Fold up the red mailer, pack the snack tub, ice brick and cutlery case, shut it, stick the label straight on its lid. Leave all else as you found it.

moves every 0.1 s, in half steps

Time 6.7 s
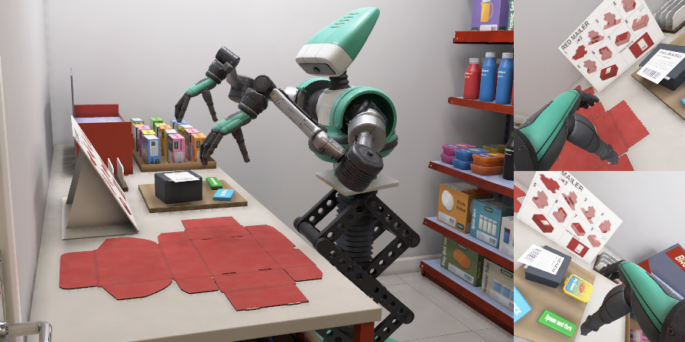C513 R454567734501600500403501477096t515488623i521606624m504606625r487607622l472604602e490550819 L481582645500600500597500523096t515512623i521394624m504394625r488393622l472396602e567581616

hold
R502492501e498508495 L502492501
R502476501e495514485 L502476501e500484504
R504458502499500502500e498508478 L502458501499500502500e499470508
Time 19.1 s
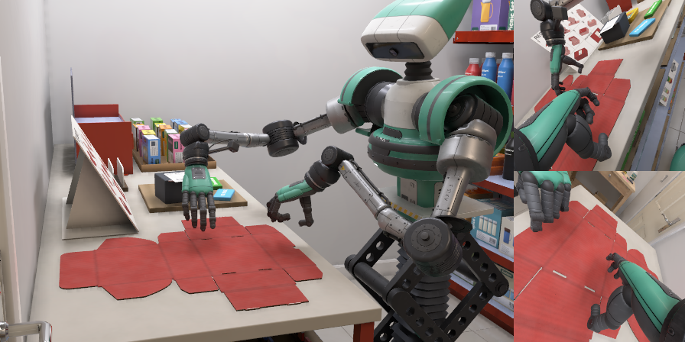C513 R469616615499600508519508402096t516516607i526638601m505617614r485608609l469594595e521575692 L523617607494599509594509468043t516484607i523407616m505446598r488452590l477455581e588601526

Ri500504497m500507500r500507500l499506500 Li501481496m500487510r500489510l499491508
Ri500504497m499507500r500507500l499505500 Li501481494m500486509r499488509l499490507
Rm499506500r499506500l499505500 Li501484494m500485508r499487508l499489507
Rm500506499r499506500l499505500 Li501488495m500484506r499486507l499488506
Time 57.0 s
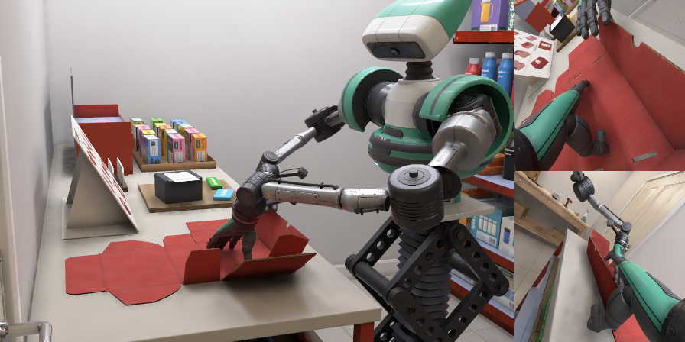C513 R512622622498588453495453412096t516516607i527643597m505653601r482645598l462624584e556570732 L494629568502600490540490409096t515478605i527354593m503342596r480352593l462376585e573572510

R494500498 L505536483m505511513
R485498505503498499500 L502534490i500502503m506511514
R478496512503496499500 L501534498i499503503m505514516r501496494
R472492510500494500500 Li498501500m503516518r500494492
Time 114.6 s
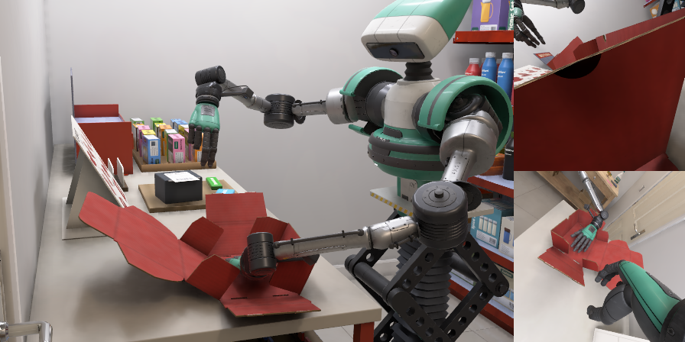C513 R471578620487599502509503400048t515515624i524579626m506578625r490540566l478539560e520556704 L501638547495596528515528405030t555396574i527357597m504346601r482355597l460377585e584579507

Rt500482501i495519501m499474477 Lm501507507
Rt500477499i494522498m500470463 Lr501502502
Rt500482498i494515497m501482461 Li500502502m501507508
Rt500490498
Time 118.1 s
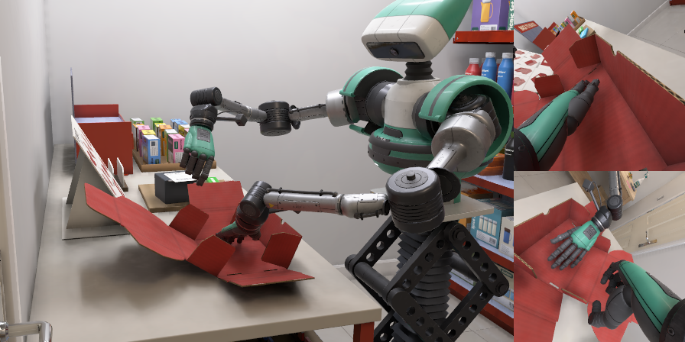C513 R465591606470595503524511404021t516522607i517571608m506544575r490540566l479539560e516561693 L496632577497600503531504405030t555396574i527356595m504346601r482355597l460377585e573573511

R487530505498502499500 Li499502504
R484542507 Li500501502
R482548508500502500500
R481552505500502500500 Lm499513512
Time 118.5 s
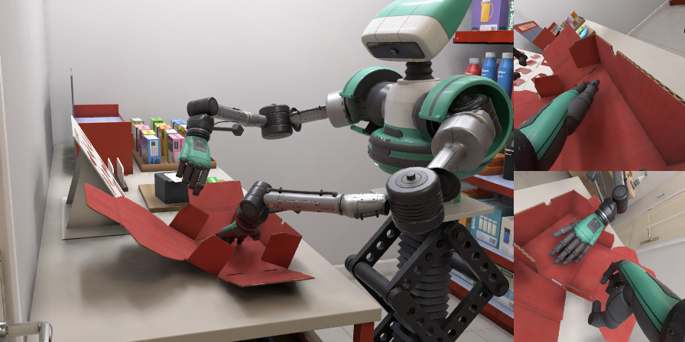C513 R462599607470595503523510403021t516522607i517571608m506544575r490540566l479539560e517564694 L496632577497600503531504405030t555396574i527357597m504346601r482355597l460377585e573573511

R482550501 Lm500513513
R485544500
R487538501e501506498
R488530502
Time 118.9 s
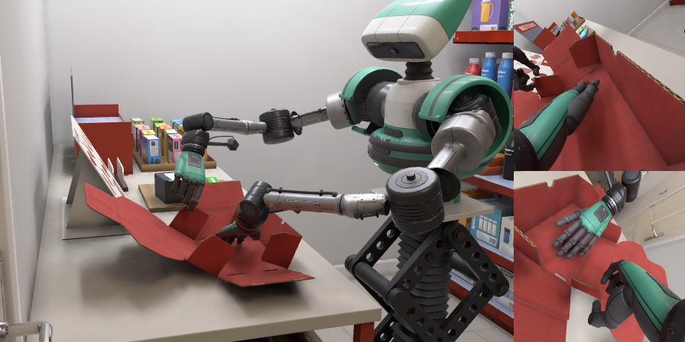C513 R459608607470595503522510403021t516522607i517571608m506544575r490540566l479539560e517567693 L496632577497600504531504405030t555396574i527357597m504346601r482355597l460377585e573573511

R493522501
R496510500 Lm499514513
hold
Lm499514513
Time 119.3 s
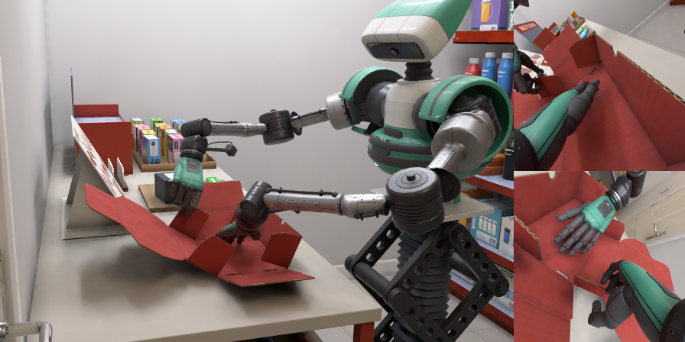C513 R458611608470595503522510403021t516522607i517571608m506544575r490540566l479539560e517567692 L496631577497600504531504405030t555396574i527357597m504346601r482355597l460377585e573573511

hold
Rt501504500i500496500
Rt501505499i500495500 Lm500514513
Ri501495500
Rt501503500i501495500
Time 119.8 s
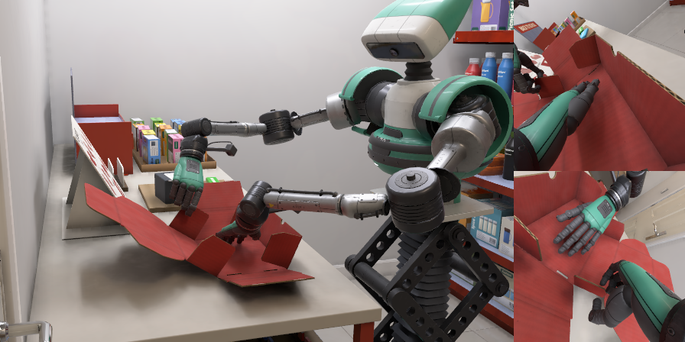C513 R458611608470595503522510403015t517526606i517567608m506544575r490540566l479539560e517567692 L496631577497600504531504405029t555396574i527357597m504347602r482355597l460377585e573573511

Rt500502500i500495500
Rt500502500i500495500
Rt500503500i501495500 Lm500514514
Rt500503500i501495500
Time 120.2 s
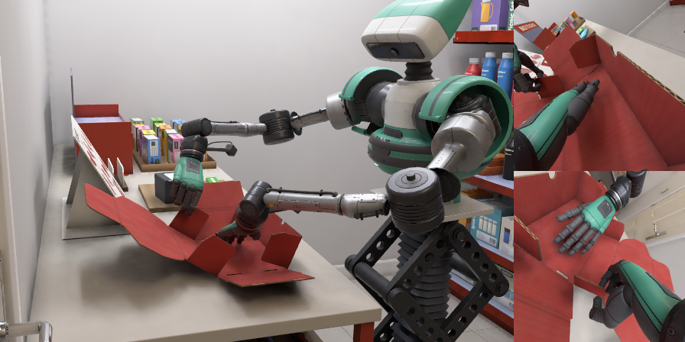C513 R458611608470595503522510403008t517529606i518561608m506544575r490540566l479539560e517567692 L496631577497600504531504405030t555396574i527357597m504347602r482355597l460377585e573573511

Rt500504500i500495500
Rt500504500i500495500
Rt500504500i500495500 Lm500514513
Rt500504500i501495500
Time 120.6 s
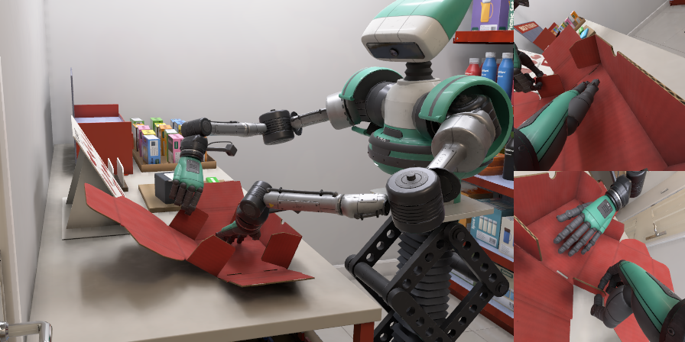C513 R458611608470595503522510403000t517534607i519555608m506544575r490540566l479539560e517567692 L496631577497600504531504405030t555396574i527357597m504346602r482355597l460377585e573573511

Rt500503500
Rt500500499i500499499
Rt501506496i501493495m500500498r500500498l500500499
Rt502512492i503487491m500500497r500500497l500500497
Rt502516491i503484489m500500497r500500497 Lm499514513
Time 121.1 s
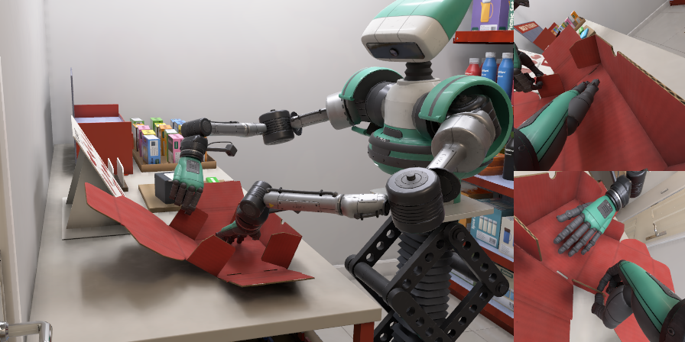C513 R458611608470595503523510403000t518536606i519552608m506544572r490540564l479539558e517567692 L496631577497600504532504405030t555396574i527357597m505346602r482355597l460377585e573573511

Rt502515491m500500497r500500497l501500497
Rt502516491m500500497r500500497
Ri503484489m500500497r500500497l501501498
Rm500500497r500500497l500500498
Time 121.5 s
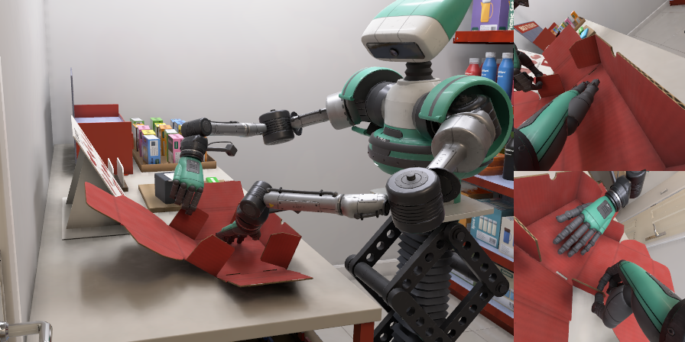C513 R458611607470595502523510403000t518537606i519552608m506544568r490540561l479540555e517567692 L496631577497600504531504405030t555396574i527357597m504346602r482355597l460377585e573573511

hold
Rm500500497r500501497l500500498
Lm500514514
R499502502m500500497l500501498
R505500504501500503500m500501498r499501499 Lm501515514
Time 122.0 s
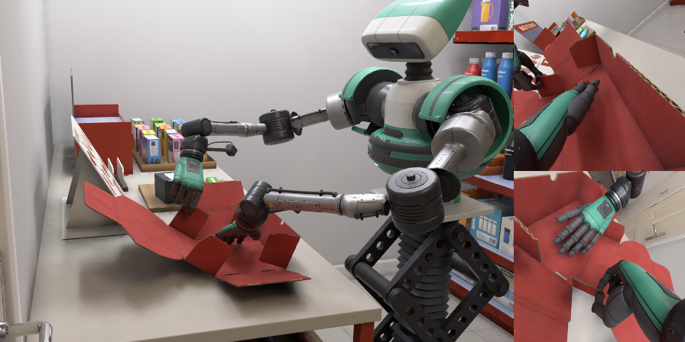C513 R458611607470595502523510403000t518537606i519552608m507544565r491541558l479540552e517567692 L496631577497600504531504405030t555396574i527357597m504346601r482355597l460377585e573573511

R515500506500500504500 Lm501514513
R523500507500500506500
R529502510500500506500m500500499r500501499l500501499 Lm500515514
R533504509499500508500
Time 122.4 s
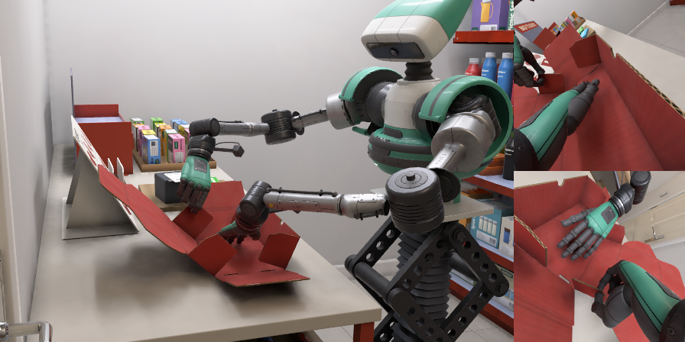C513 R461610608467594501523510403000t518537606i519552608m507545563r490541557l479540551e519568697 L496631577497600504532504405030t555396574i527357597m504346601r482355597l460377585e573573511

R537508511499500508500
R538514513499500508500 Lm501515514
R536518513499500508500
R531520513501500509500
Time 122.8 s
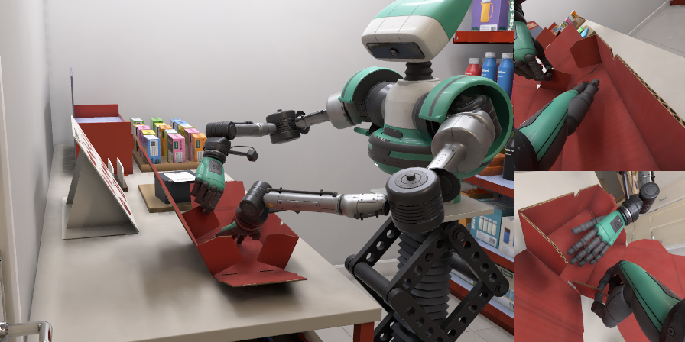C513 R470611610459591499523509403000t519537606i519552608m507545563r490542556l478541551e523568704 L496631577497600504532504405030t555396574i527357597m504346601r482355597l460377585e573573511

R526520511501500507500
R520520510500500506500
R516520509
R512518507501500503500 Lm501516514
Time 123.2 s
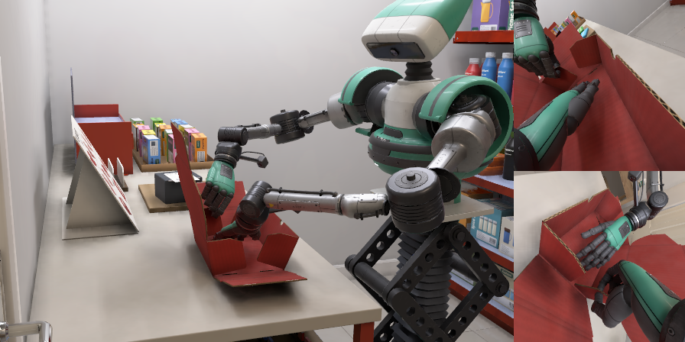C513 R474614611455589498523509403000t519537606i519552607m507545563r490542556l478541551e526569709 L496631577497600504532504405030t555396574i527357597m504346601r482355597l460377585e573573511

hold
R500510504
Lm501516515
hold
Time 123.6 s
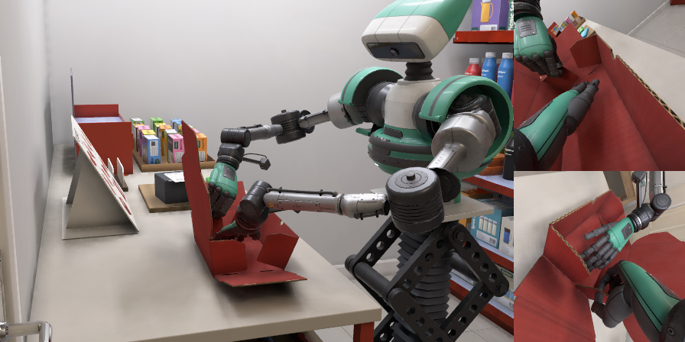C513 R475614611454589498523510403000t519537606i519552607m507545563r490542556l478541551e527569709 L496631577497600503532504405030t555396574i527357597m504346602r482355597l460377585e573573511

R499508502
L504508495m501516515
R499506502 L504492495
L504468491495502496500
R498504504 L504436476503508497500
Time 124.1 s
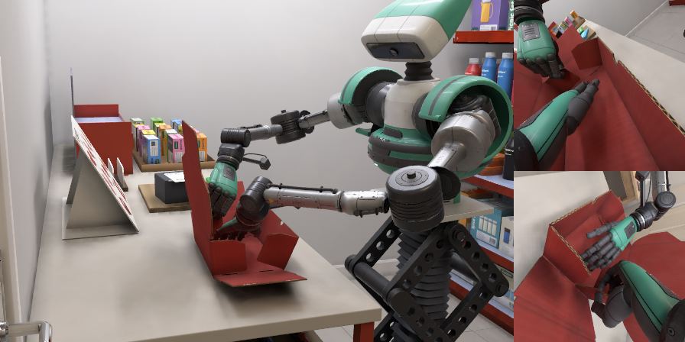C513 R475614611454589498523510403000t519537606i519552607m507545563r490542556l478541551e527569709 L496628577498600503531503405025t555396574i527357597m505356611r482355597l460377585e573572510

L510412459518512503500m501509507
L529412440537510509500m500493494e565488453
L547434427551506512500m499488490e594504450
L554470431558504517500m499489490e602522462
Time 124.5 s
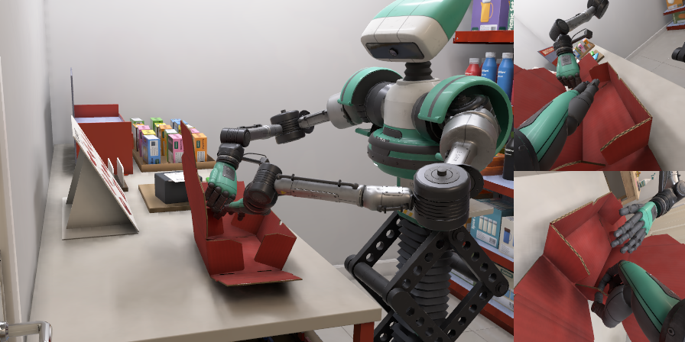C513 R475614612454589498523510403000t519537606i519551607m507545563r490542556l478541551e527569709 L502612566493596526524527407025t555396574i527357597m505355611r482355597l460377585e585570501

L551502445555504518500m499492491
L540524465547504517500
L528526479535502514500
L515518491519500508500
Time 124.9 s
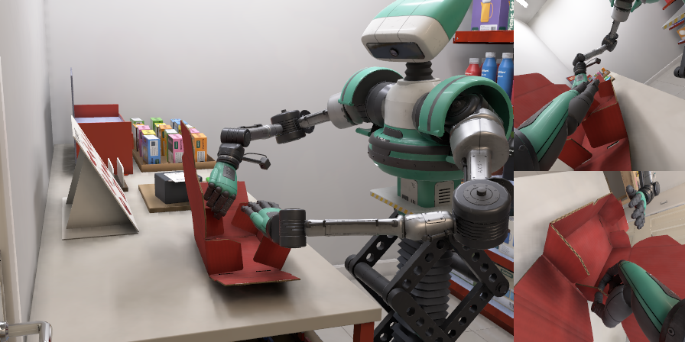C513 R475614612454589498523510403000t519537606i519551607m507545563r490542556l478541551e527569709 L510613559482581556516558420029t555396574i527357597m504347602r482355597l460377585e599577499

R499506502
hold
L500502500501502498500
L500500500
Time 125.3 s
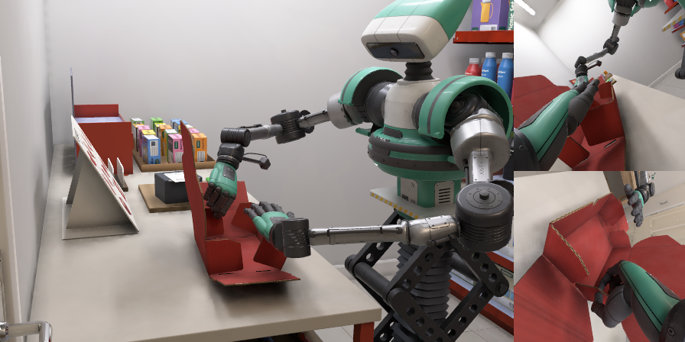C513 R475614611454589498523510403000t519537606i519551607m507545563r490542556l478541551e527569709 L511614559482579558515561422029t555396574i527357597m504347602r482355597l460377585e600577500

hold
hold
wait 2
L502500501
hold
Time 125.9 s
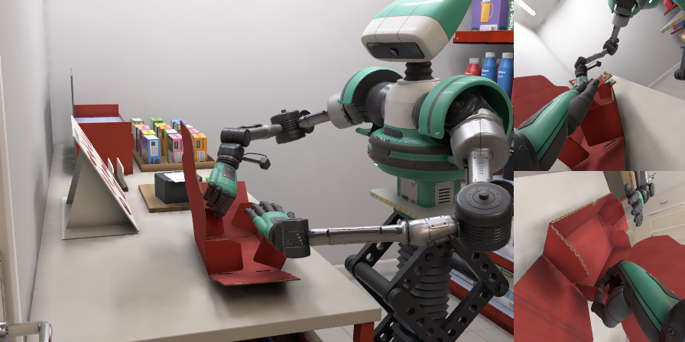C513 R475614611454589498523510403000t519537606i519551607m507545563r490542556l478541551e527569709 L511614559482579558515561422029t555396574i527357597m504347602r482355597l460377585e600577500

hold
hold
L488522497498502499500
L478542495498506499500
L481542499
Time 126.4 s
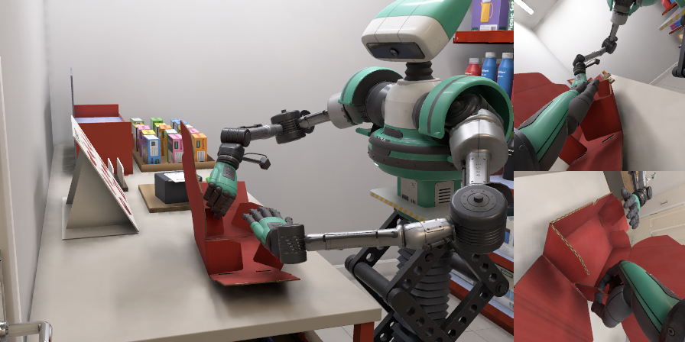C513 R475614612454589498523510403000t519537606i519551607m507545563r490542556l478541551e527569709 L510617558483580558514560422029t555396574i527357597m504347602r482355597l460377585e597580502

L489530500
Rt499514491r500501500 L487518501500500494500
L477512499500500489500t499500501
L471514501t499500502
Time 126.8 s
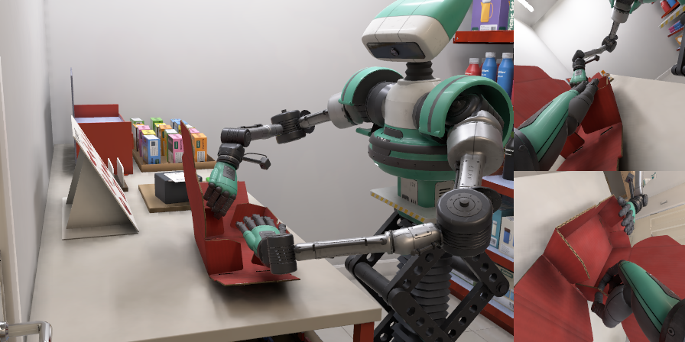C513 R475614612454589499523510403000t519537606i519551607m507545563r490543556l478541551e527569709 L506621558487580559515561422028t555395573i527357597m504347602r482355597l460377585e592582504

L477516504t499501503e476500512
R499508502500500500500 L483516504500500496500t501502503
R501510503 L488514504502500490500t501502503
R503512503 L491516505502500486500
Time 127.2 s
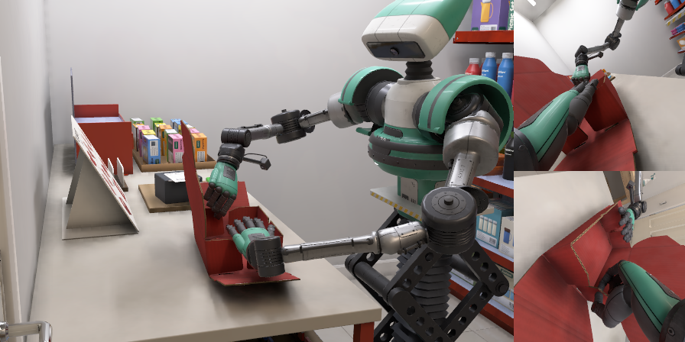C513 R475614611453588498523510403000t519537606i519551607m507545563r490543556l478541551e527569710 L502623558490580560518561422028t553394573i527357597m504347602r482355597l460377585e587582507

R503512503502502501500 L493516506502500486500t501502503
L497518507501498487500t502502503
L501520509503498488500l500499500
L500524511500500489500t502503503
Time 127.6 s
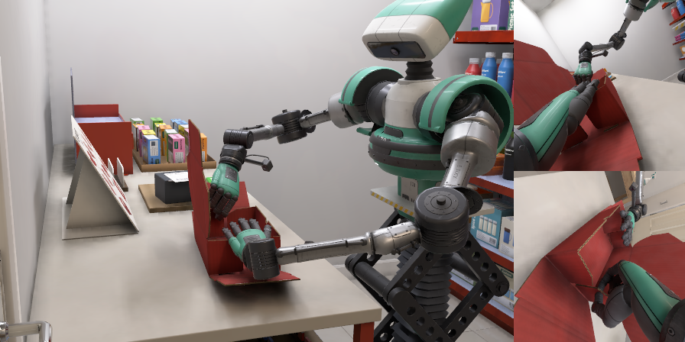C513 R476615612453588498522510403000t518537606i519551607m507545563r490543556l478541551e528569710 L501623560498579562524560424029t554395574i527357597m504347602r482355597l461376583e584582509

L497528512500500489500l499502502
L498530510t503502502l498502502
L499532508501500492500
L500532506t501501502l498503503
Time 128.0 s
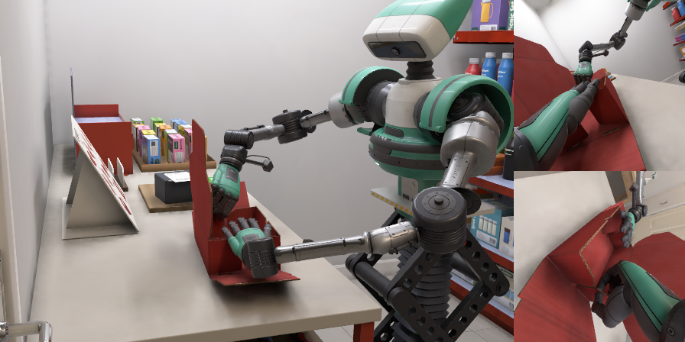C513 R476615612453588498522510403000t518537606i519551607m507545563r490543556l478541551e528569710 L501624562498579562524560424030t557396574i527357597m504347602r482355597l461375583e584582509

hold
Ll499503504
Ll499503503
Rt499511493i502488492
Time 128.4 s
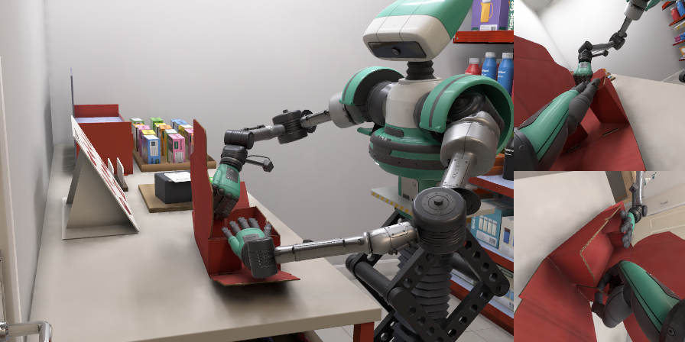C513 R477615612453588499522510403000t518537606i519551607m507545563r490543556l478541551e528569710 L501624562498579562524560424029t558396573i527357597m504347602r482355597l460377585e583583510

Rt500504498i501496498 Lt499502504
Rt500499500i500501500 Lt498502504l498503503
Rt500499500
R494502498t500498500i500502500 Lt498502504l499503503
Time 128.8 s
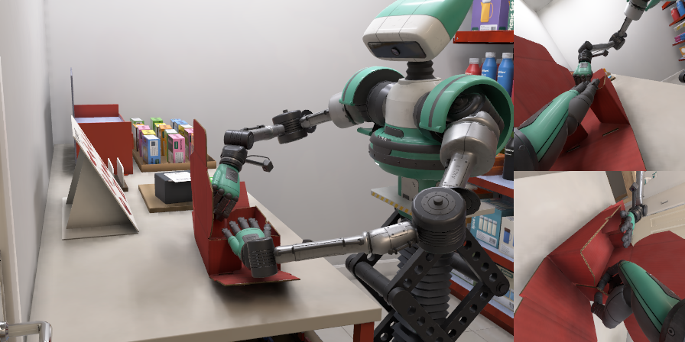C513 R476616612453588499522510403000t519536606i520552608m507545563r490543556l478541551e528569710 L501624562498579562524560424029t556396574i527357597m504347602r482355597l460379586e583583510

Rt500497500i499503500 Lt498502504l499502503
R497496497t500494500i499508500m500500502r500499501l500499501
R512470498t499489500i498513500m500499506r500498504l501498503 Lt498502504l499501501
R524440505499500497500t498489500i498515500r500499503l501499505 Ll499500500
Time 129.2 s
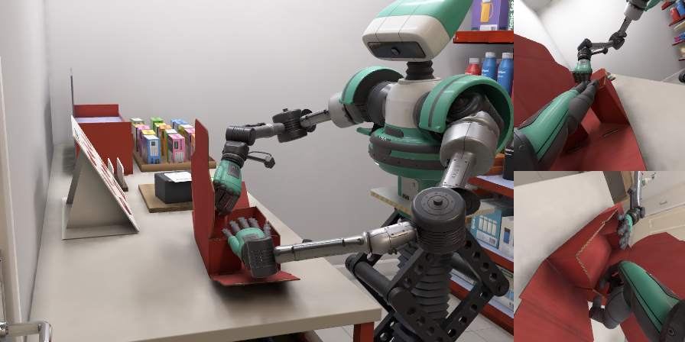C513 R478611612453588499522510403012t518527606i518564608m507544567r490541559l479540553e528568711 L501624562498579562524560424029t554396574i527357597m504347602r482355597l460379587e583583510

R519412527498502488500m500500506r500499506l500499504 Lt499502504
R502400553498506478500t499498500m500500506r500499505 Ll498500500
R482400575497508471500r500499505l500500503 L502530501
R471412592497508466500r500500502 L506530502
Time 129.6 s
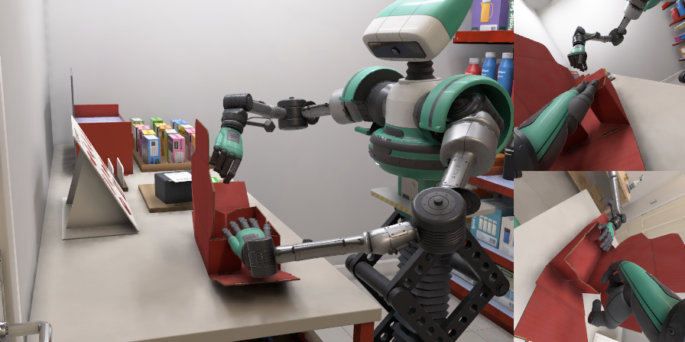C513 R480593622464593498519506402020t517523606i517571608m507544573r490540564l478539557e530560717 L501624562498579562524560424029t554396574i527357597m504347602r482355597l460377585e584583510

R470438611494504463500r500500502 Lt499502504l499501501
R473464623490500461500m500500501l500500502 Lt499502504
R479484625488498465500e533478535 L503530499
R481492620488496467500e526484526 Lt500502504
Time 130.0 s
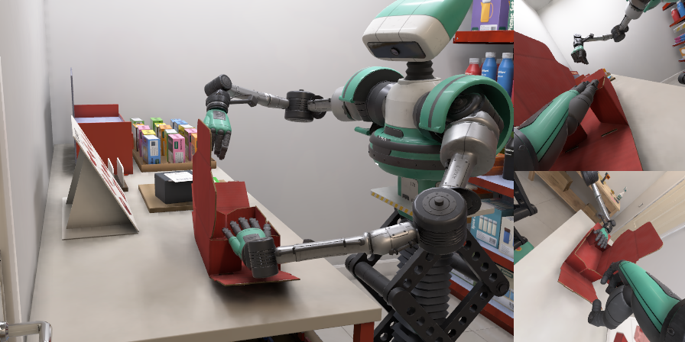C513 R477584649490599491519493402020t517523606i517571608m507544574r490540566l478539559e536555725 L502624562499579562524560424028t553395574i527357597m504347602r482355597l460377585e584583509

R482498601490496472500l501500500e515490515 Lt501503504
R485502578491496479500e508494507 Lt503503504
R489502543496498488500 Ll500502502
Lt503504504
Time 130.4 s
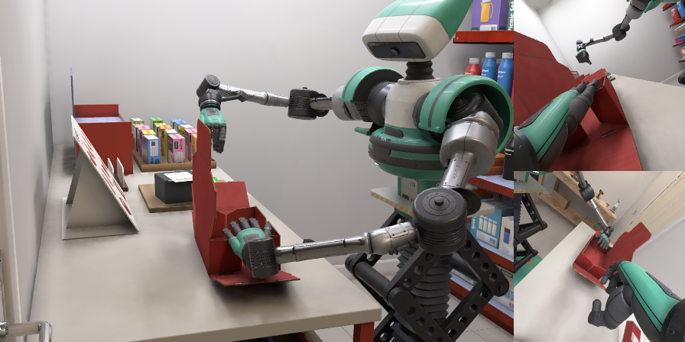C513 R476583663503599485519485403020t517523606i517571608m507544574r490540566l479539559e539553727 L502624562499579562524560424029t556396574i527357597m504347602r482355597l460377585e584583509

R494502498 Lt501504505
Lt502504505l499501501
Lt502503504
Lt501503504
R494504498 Lt502503504
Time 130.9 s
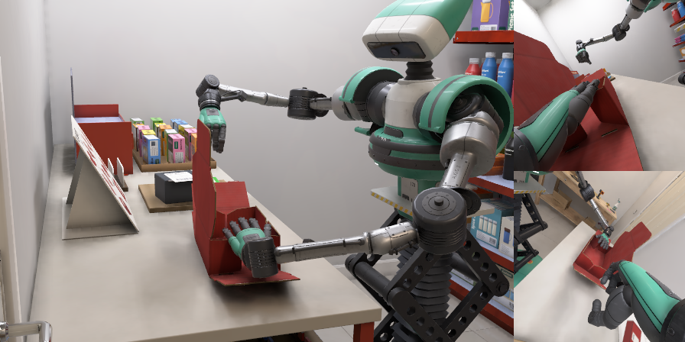C513 R475583663503599486519486403020t517523606i517571608m507544574r490540566l479539559e539553727 L502624562499579562525560424029t555396574i527357597m504347602r482355597l460378585e584583509

R493504497
hold
Lt501504505
Lt502504505
Lt501504505
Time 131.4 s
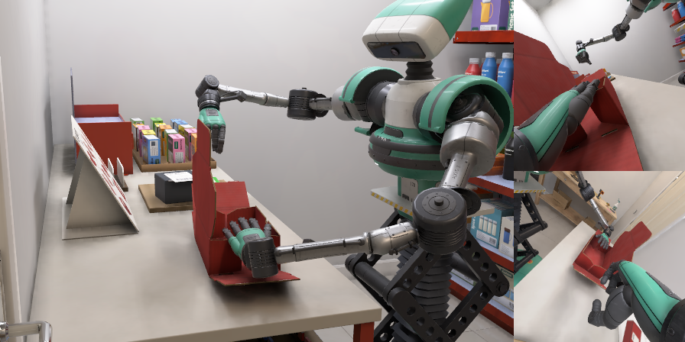C513 R475584663503599486519486403020t517523606i517571608m507544574r490540566l479539559e539554727 L502624562499579562525560424029t556396574i527357597m504347602r482355597l460378585e584583509

Rt500499502i500501503
Rt501495509i500508511m499501512 Ll498500501
Rt502483517i501521517m498513534
Rt499472515i505525513m499544547 Lt501503504
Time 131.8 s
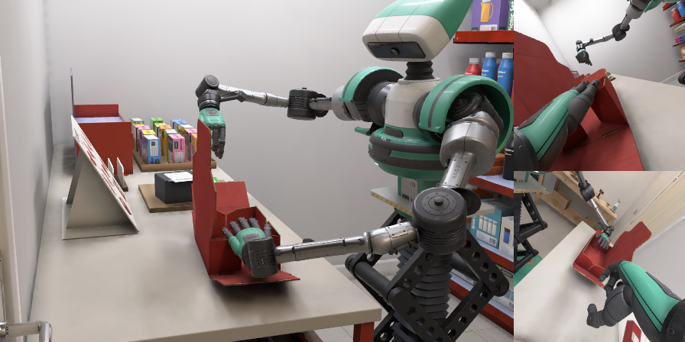C513 R475584663503599486519486403043t518511621i517588624m505550601r490540566l479539559e539554727 L502624562499579562525560424030t555396575i527357597m504347602r482355597l460376584e584583509

R495502496t500473507i505522504m501557535
Rt498484500i505512499m502540514
Rt498493498m501523501 Lt501502503l499502503
Rt498497499m500510499
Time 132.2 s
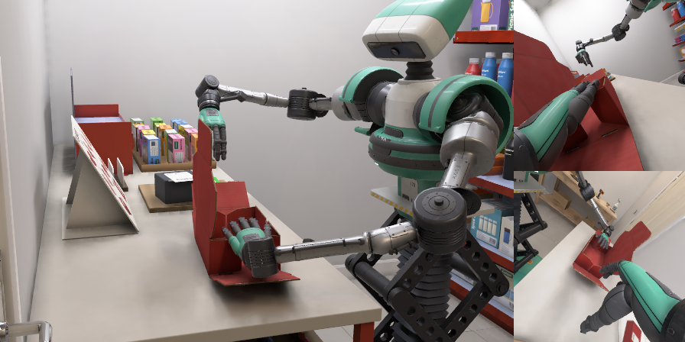C513 R475584663503599486519486403096t516489623i523605624m506603626r490540566l479539559e539554727 L502624562499579562524560424029t554396575i527357597m504347602r482355597l460376585e584583509

Ri501501500 Ll499504504
Lt503503503l500504504
Ll499500500
Lt503503502l498499497
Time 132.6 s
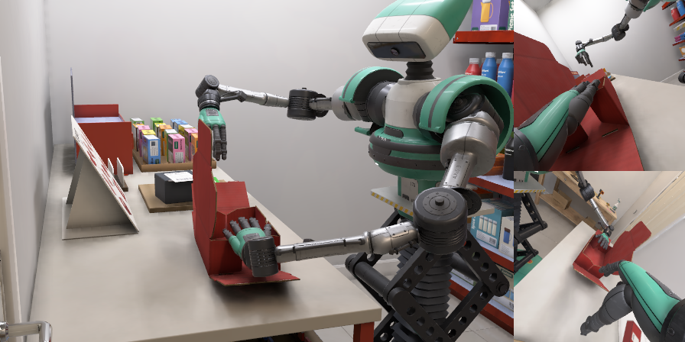C513 R475584663503599486519486403096t515488623i524606624m506606625r490540566l479539559e539554727 L501624562498579561524560424029t555396575i527357597m504347602r482355597l461378587e584583509

R496506500t500507501i500498501m500497500 Ll498498497
R495530507496498498500t500513501i500492501m500491500 L500532500501500498500l498500498
R494558515491498496500t500515501i500489501m500487500 L500532500499500502500t504503502l498500498
R494584519484498496500t500513500i500488500m500487500 L504532500499500502500l498500498
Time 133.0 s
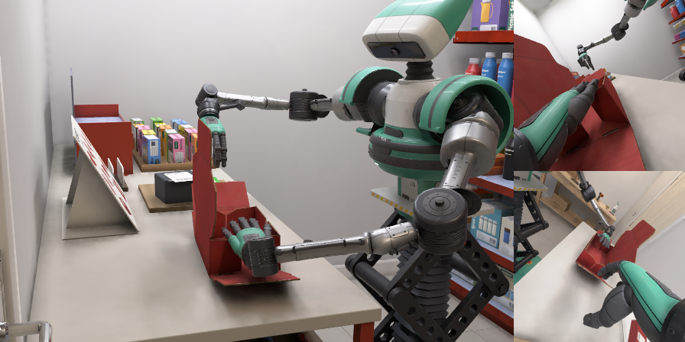C513 R475591665504598481520481404078t515502624i524595626m506595625r490540566l479539559e540555727 L501624562496579561522560423028t554395573i527357597m504347602r482355597l460378587e584583509

R495598517482498497500t500513500i500489500m500488500 L511532500t504504504l499500497
R498606504480498496500t500507500i500489500m500488500 L514530502t503504505l499499497
R502602486481498494500t500507500i500489500m500489500 L516530502t503505506l500500497
R506584466484500496500t500512499i500497500m500497500r500500499 L514528502t502505506
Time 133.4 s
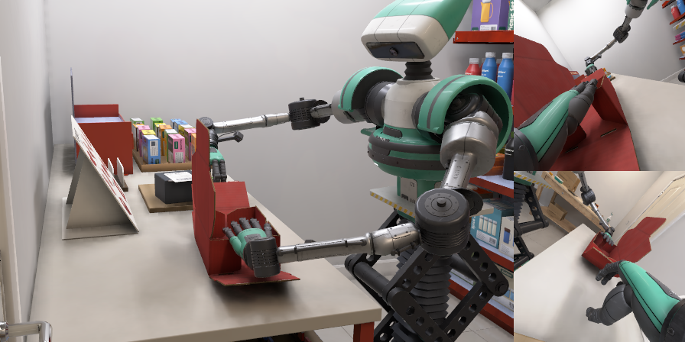C513 R475610665507595469521468407055t515512624i524583626m506582625r490540566l479539559e541561727 L502624563497579561524560423027t552394572i527357597m504347602r482355597l459377584e585583509

R509560452486500497500t500501500i500499500m500499500r499500500 L513528501500500500500t502505507l501500499
R510528448490500498500t500502500i500497500m500497500e496518490 L509528499502500496500t503505507
R511502446490500498500t501514498i499489499m500489498r500500498l500500498e496506494 L505526498501502492500t504505507
R510482444489500500500t500499500i500498500m500499500r501500500l500500501 L503526499500502494500t501504507l500500501
